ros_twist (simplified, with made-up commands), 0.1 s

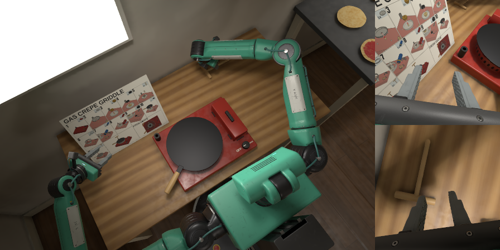R 694 -246 117, 0 -42 -91, -92 -35 16, 36. L 519 415 259, 40 -70 -59, -87 -49 0, 50. Base. Camera 83 238 1280, 32 -16 -93, -53 -85 -4

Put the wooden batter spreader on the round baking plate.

right_twist: {linear: {x: 0.110, y: -0.032, z: -0.116}, angular: {x: -0.38, y: -0.50, z: -0.89}}
right_gripper: {position: 0.036}
left_twist: {linear: {x: 0.000, y: 0.000, z: 0.000}, angular: {x: 0.00, y: 0.00, z: 0.00}}
left_gripper: {position: 0.050}
cmd_vel: {linear: {x: 0.000, y: 0.000}, angular: {z: 0.00}}
